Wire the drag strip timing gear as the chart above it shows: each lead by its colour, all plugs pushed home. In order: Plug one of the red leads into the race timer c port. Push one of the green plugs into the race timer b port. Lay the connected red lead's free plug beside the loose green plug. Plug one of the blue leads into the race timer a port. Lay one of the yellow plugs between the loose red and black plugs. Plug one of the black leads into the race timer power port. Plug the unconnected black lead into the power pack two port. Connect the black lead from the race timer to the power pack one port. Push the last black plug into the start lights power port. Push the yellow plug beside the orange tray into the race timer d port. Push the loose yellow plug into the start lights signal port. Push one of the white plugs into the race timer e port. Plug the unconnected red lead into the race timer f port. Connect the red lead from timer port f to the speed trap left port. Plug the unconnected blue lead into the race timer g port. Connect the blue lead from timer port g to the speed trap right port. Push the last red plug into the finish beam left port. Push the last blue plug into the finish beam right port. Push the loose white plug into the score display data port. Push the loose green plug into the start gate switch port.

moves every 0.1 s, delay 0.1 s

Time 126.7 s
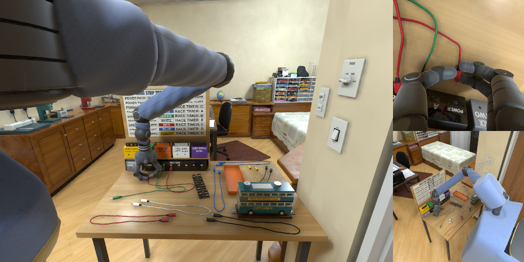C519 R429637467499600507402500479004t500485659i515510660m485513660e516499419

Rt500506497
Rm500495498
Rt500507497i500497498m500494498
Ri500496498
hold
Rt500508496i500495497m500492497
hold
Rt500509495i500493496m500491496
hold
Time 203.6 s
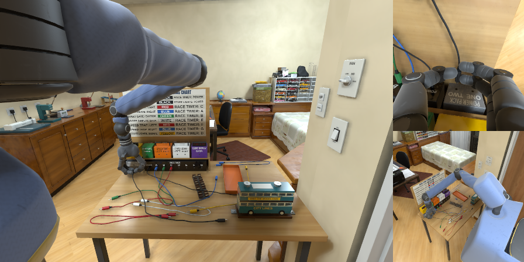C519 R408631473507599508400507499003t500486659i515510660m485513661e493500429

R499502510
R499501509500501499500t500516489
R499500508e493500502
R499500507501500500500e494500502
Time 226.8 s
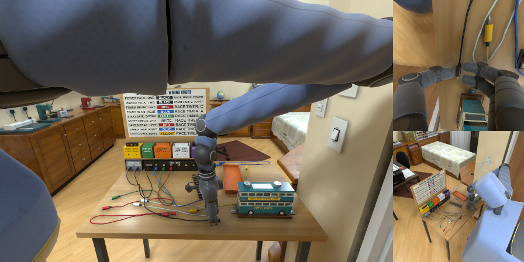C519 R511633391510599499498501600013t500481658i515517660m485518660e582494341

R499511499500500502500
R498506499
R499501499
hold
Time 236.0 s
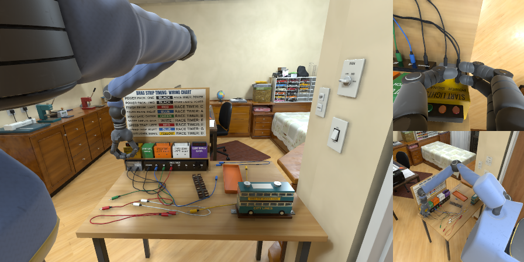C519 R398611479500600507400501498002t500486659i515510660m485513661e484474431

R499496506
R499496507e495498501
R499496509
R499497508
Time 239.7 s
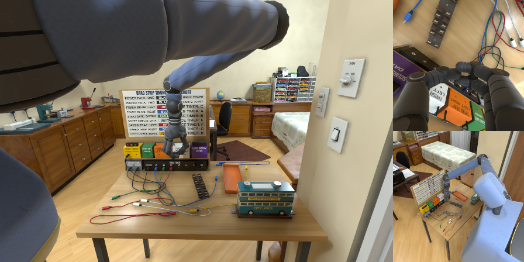C519 R473602461497600504421500439000t500494657i515504659m485504659e547470394

R554499498500487499500t500498501e528512471
R553498498500487499500e527514471
R554498499500487499500e522508474
R554498499500487498500t500501500i500499500m500499500
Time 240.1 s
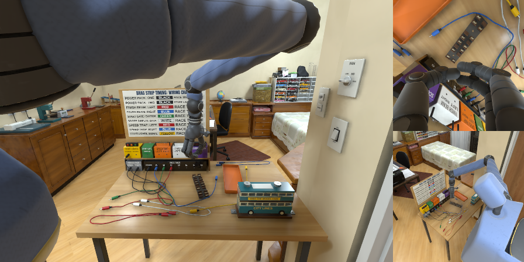C519 R496602460497600502434500425000t500492658i515506659m485506659e560474381

R554499498500487498500
R553498498500487499500
R553498498500487499500e512501482
R554500501500487498500e511507484
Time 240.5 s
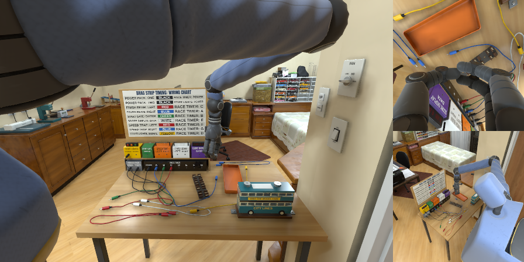C519 R520603460498600501450500413000t500492658i515506660m485506659e568475370

R552502505500488498500e508512489
R548510513499489499500e501514501
R542515524500490499500e492510515
R535521532500491498500e483509528
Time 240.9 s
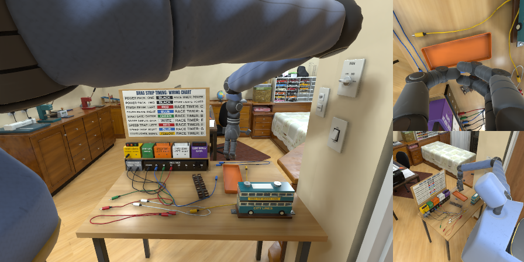C519 R542606463498600500466499406000t500492658i515506660m485506660e571478364

R529524536501493498500e478509534
R526525538501493498500
R526524538501494498500
R526525538501494499500
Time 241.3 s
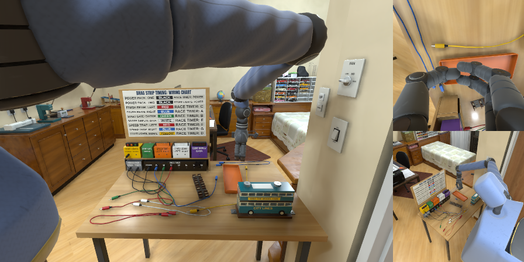C519 R556617479499600499477499403000t500492658i515506660m485506659e563481378

R526524537502494499500
R523522533502494498500e467532536
R518519527502495498500e470538528
R509518516e478538520
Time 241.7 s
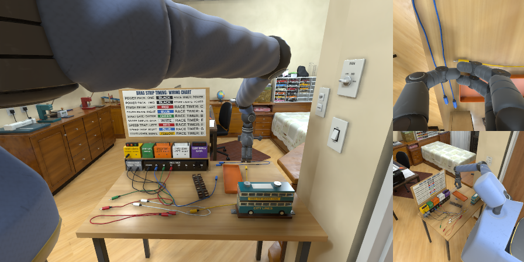C519 R567627494499600499486499401000t500492658i515506660m485506660e550491393

R503517505
R499515500501500499500
R499513499
R498508499
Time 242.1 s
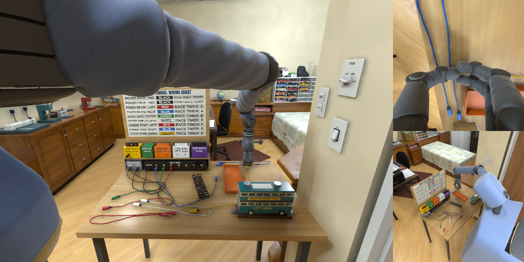C519 R570635497500600500487500401000t500492658i515506660m485506659e545501398

hold
hold
hold
hold
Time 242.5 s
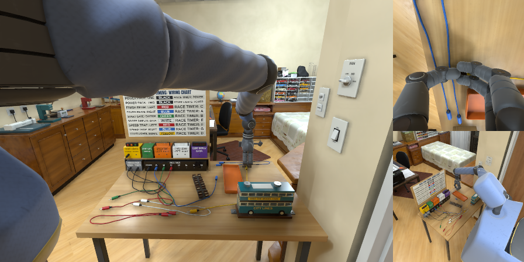C519 R569637497500600500487500401000t500492658i515506660m485506660e544502398

R499498499
hold
hold
R507498498
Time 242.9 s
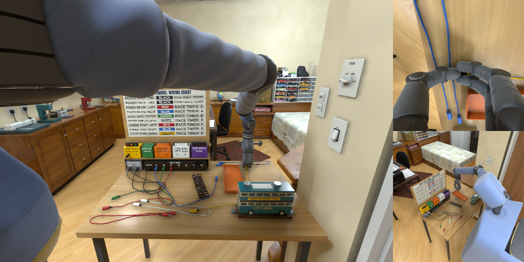C519 R569637497500600500487500401000t500492658i515506660m485506660e544502398

R516497498
R520496498
R518494498
R510486497500502500500
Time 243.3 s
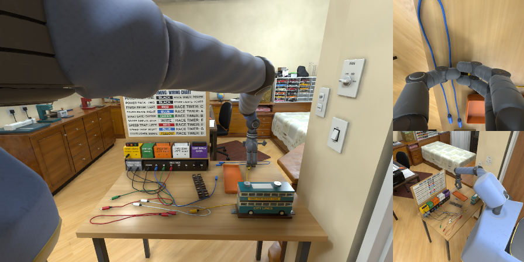C519 R577636497500600500487500401000t500492658i515506660m485506660e543504399

R503478497500506500500
R499478496501515501500t500497500i500502500m500502500
R498484494501524503500t500492501i500508501m500508501
R500490493501529503500t500489501i500511500m500511500
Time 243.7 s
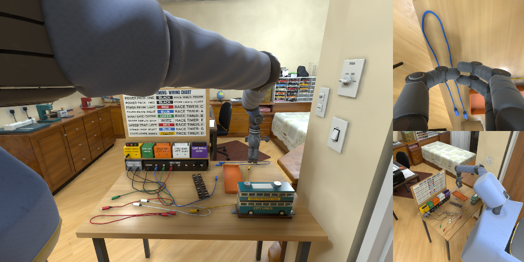C519 R578629496499600501472501404000t500491658i515507660m485507660e546500397

R499492494501531503500
R499493494502531503500i500506500
R498493494503531503500
R498493493503531503500
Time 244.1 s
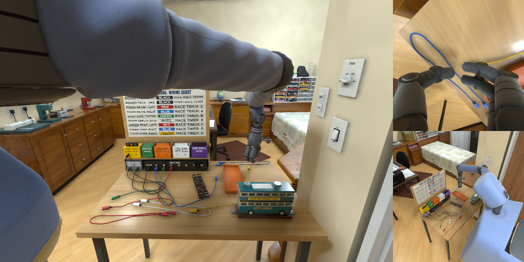C519 R578626494496600505432501426013t500481659i515517660m485517660e552501390

R498493493503531503500
R498493494503531503500
R498493494504531502500e513504484
R498493494504531501500e512502483
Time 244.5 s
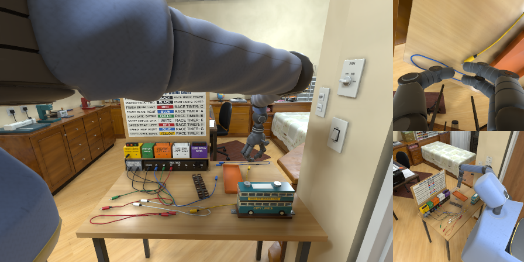C519 R577624492496599511406500465014t500481659i515518660m485517660e560503381

R498492495504529501500
R498494495503524501500
R498496496502516501500
R498497498501508500500
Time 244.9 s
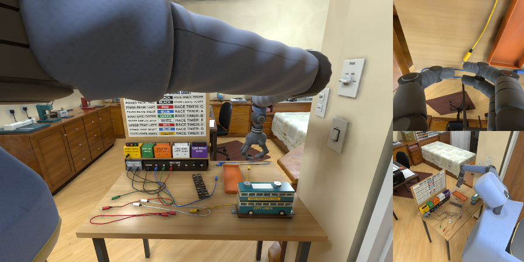C519 R577622491501599517400501503014t500481659i515518660m485517660e566503372

hold
hold
hold
hold
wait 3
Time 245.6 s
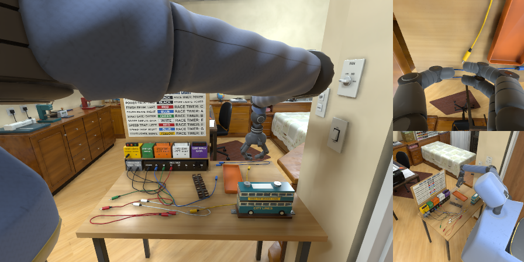C519 R577622491502599517400501507014t500481659i515518660m485517660e567503371

hold
hold
R498497499
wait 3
R495505495498504501500
R491512491496507501500
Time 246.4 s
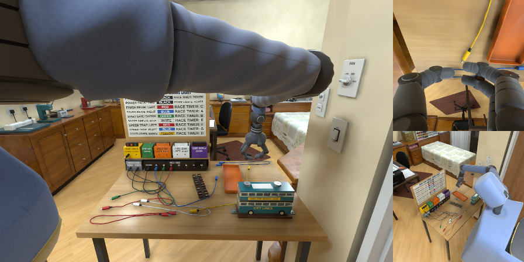C519 R577622491502599517400501507014t500481659i515518660m485517660e567503371

R488518489494509501500
R487520488494510501500
R490518491495508500500
R494516494497504500500
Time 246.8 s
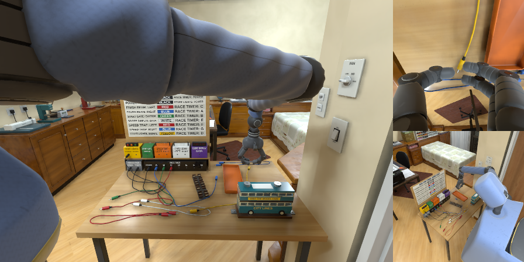C519 R572631486502600509402500521014t500481659i515518660m485517660e563508376

R496513496
R498510495500501500500
R498505496
hold
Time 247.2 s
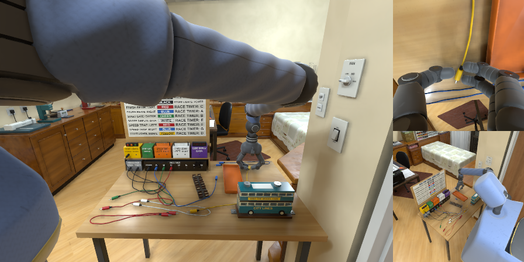C519 R571636485502600507403500524014t500481659i515518660m485517660e562510377

hold
hold
hold
hold
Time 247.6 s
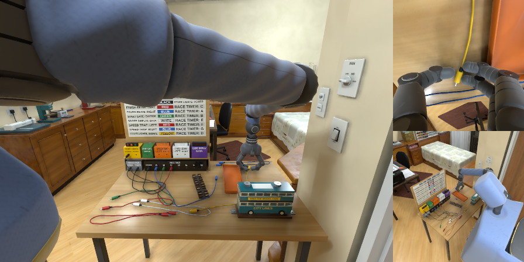C519 R571637485502600507403500524014t500481659i515518660m485517660e562510376

hold
Rt500506500i500495500m500496501
R500498499
Rt500506500i500495500m500495500
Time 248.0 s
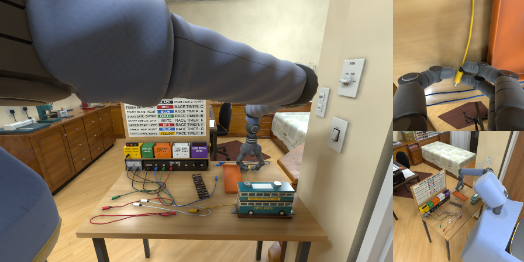C519 R571637485502600507403500524012t500482659i515517660m485517660e562510376

R499498499t500504500i500495500m500495500
Rt500499500i500495500m500499500
Ri500495500
R499499499t500502498i500498499m500497498
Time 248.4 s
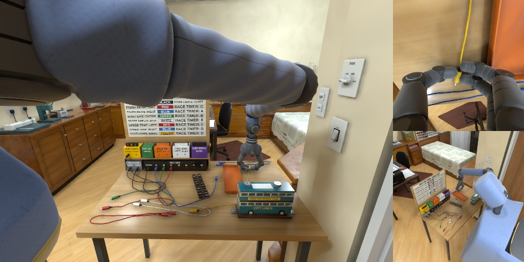C519 R571637485502600507403500524004t500485660i515511661m485513661e562510377

Rt500505497i500498498m500496498
hold
hold
Rm500496498
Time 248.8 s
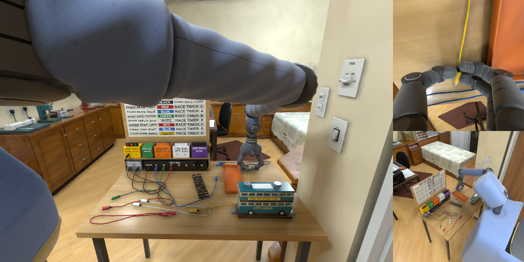C519 R571637485502600507403500524003t500485659i515510660m485513660e562510377

Rt500506497i500497498m500495498
hold
hold
Rt500507496i500496498m500494497
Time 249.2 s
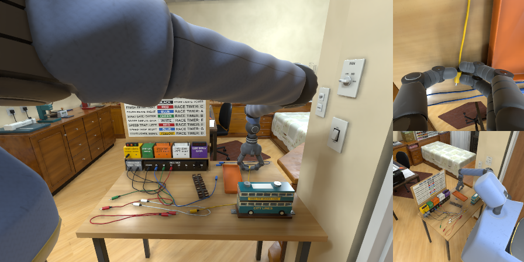C519 R571637485502600507403500524003t500486659i515510660m485513661e562510377

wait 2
R499486499t500508495i500495497m500493496
R499473499
R499461497500499500500e504484498
R499454495500498501500t500510495i500494497m500491496e506481495
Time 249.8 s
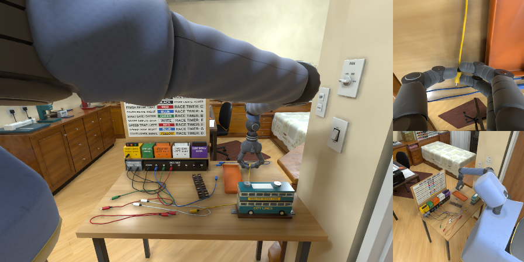C519 R571632485502600507403500524003t500486659i515510660m485513661e563508375

R499448494e507480492
R500445492500498502500t500510494i500493496m500491495e508480490
R499444489500498502500t500511493i500492495m500490494
R498445485500498502500
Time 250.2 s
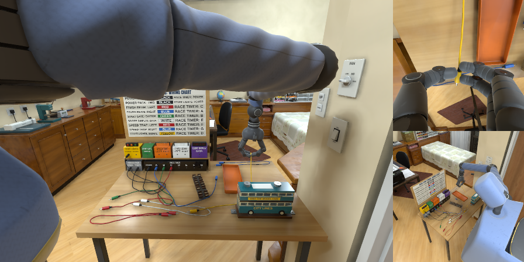C519 R571611483500600508402499521003t500486659i515510660m485513661e568498369

R496448478500497502500t500512493i500491495m500489494
R495452472
R493456464499498502500
R492463460499497502500t500513492m500488494
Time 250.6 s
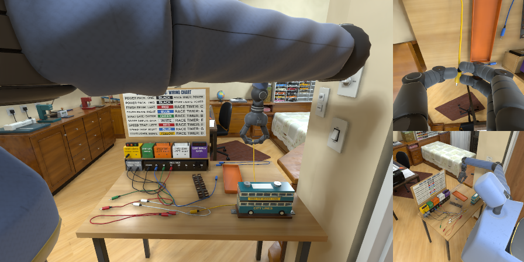C519 R570590474498600509402497518003t500486659i515510660m485513661e575491357

R492471463e513491471
R492479468499498501500e509488476
R492482471499499502500e507487479
R492485474499499502500e507491480
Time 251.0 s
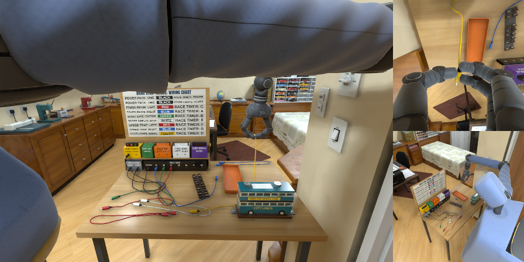C519 R567577459497599510401495515003t500487659i515510660m485513661e581486343

R490487477e505492484
R489489479499499501500e504491486
R489489480e504493486
R488489480500498501500e503495487
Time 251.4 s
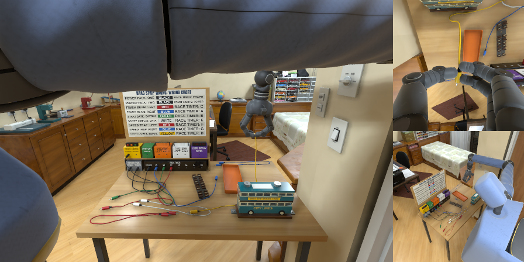C519 R563572449495599510401494514003t500487659i515510660m485513661e584483334

R483490480500498502500e502493488
R478491480e503496488
R474491478499499502500e503495487
R466493478499498502500e502496491
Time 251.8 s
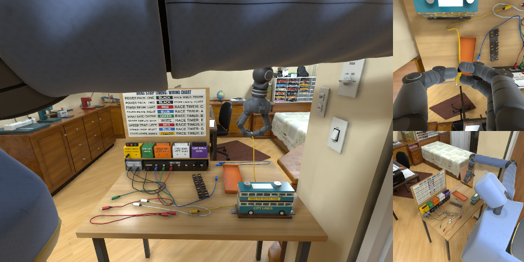C519 R557568441494599510401493512002t500487659i515510660m485513661e585481327

R455495479500497502500
R448499481500497501500
R446502483500498502500
R445504486500498502500
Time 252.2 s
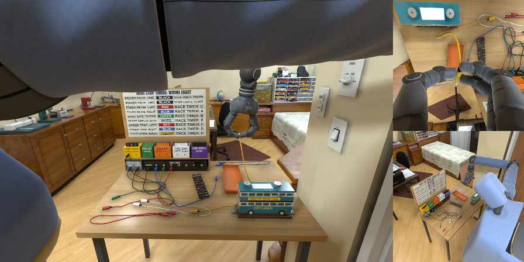C519 R540567433492599510401492508002t500487659i515510660m485513661e586480324

R445506489500498503500e495491514
R445510491499497503500
R445513494500497503500
R447518498
